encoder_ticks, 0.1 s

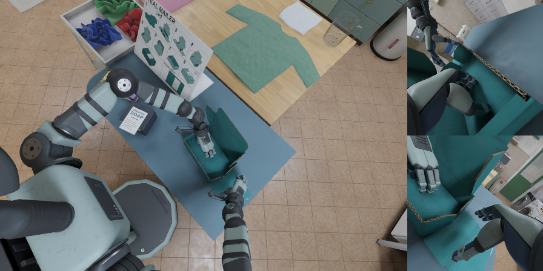R joints 132 35 12 117 0 13 -31, 502 -198 916, -2 27 -96, 99 15 2, 81, tips 13 -12 102, 17 89 104, 4 92 104, -11 92 101. L joints 105 11 42 78 7 -33 -98, 514 -3 875, 2 0 -100, 11 99 0, 49, tips 12 -8 104, 18 -69 105, 2 -71 105, -11 -70 102. Torso joints 746. Base. Camera 310 -179 1814, 25 23 -94, 79 -61 6
3547,2449,2182,3379,2044,2201,1699,81,13,-12,102,17,89,104,4,92,104,-11,92,101,3239,2177,2521,2939,2128,1672,936,49,12,-8,104,18,-69,105,2,-71,105,-11,-70,102,746,0,0,2048

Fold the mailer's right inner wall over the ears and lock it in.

3565,2466,2148,3352,2015,2117,1597,81,13,-13,102,18,92,102,4,92,104,-10,92,101,3228,2170,2510,2932,2134,1671,933,48,12,-8,104,17,-69,105,3,-70,105,-10,-70,102,745,0,0,2048
